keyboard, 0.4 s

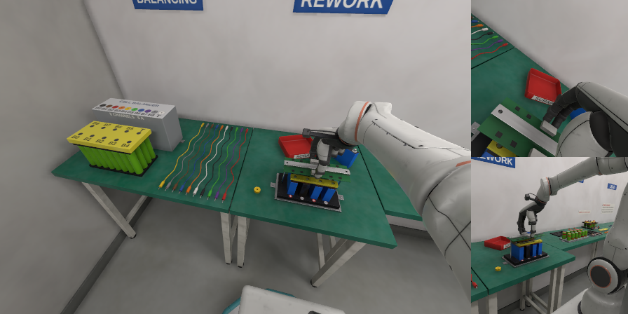R 296 469 479, 1 100 0, 23 0 97, 69, tips 21 19 177, 33 109 178, 9 109 178, -14 58 81, -31 59 73. Base. Camera 626, 0 67 74, 100 0 0

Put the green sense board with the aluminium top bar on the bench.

> d20 r22 s2 e8 x15 ring -1 2 -1 little 0 1 -1
